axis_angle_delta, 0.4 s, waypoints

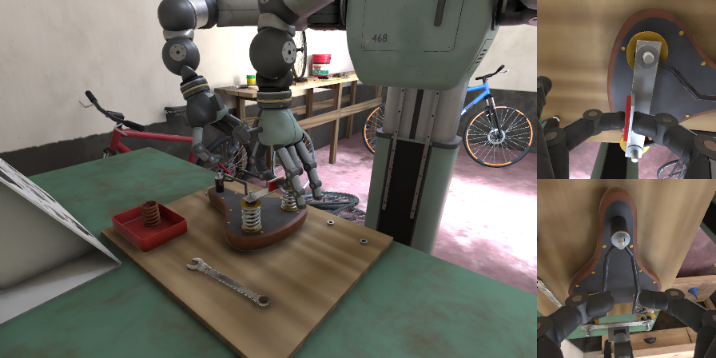R 457 -244 134, -9 41 -91, -100 -5 7, 21, tips 0 -20 129, 23 103 129, 0 18 130, -23 102 129. L 473 -84 122, 1 6 -100, -9 -99 -6, 1, tips 0 12 128, 23 -78 145, 0 -7 130, -23 -77 145. Base. Camera 891 248 368, -70 -59 -40, -65 76 0

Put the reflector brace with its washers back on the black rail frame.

right position: -0.5 -3.2 -0.8; rotation: -0.97 0.10 -0.23 9.0; gripper: 2.1; thumb: 0.0 -0.1 0.0; index: 0.0 0.0 0.1; middle: 0.0 0.0 0.0; ring: 0.0 0.0 0.0
left position: 0.0 0.0 -0.1; rotation: 0.26 0.24 0.94 0.3; gripper: 0.3; thumb: 0.0 0.1 0.0; index: 0.0 0.1 0.0; middle: 0.0 -0.1 0.0; ring: 0.0 0.0 0.0
base: 0.0 0.0 0.0
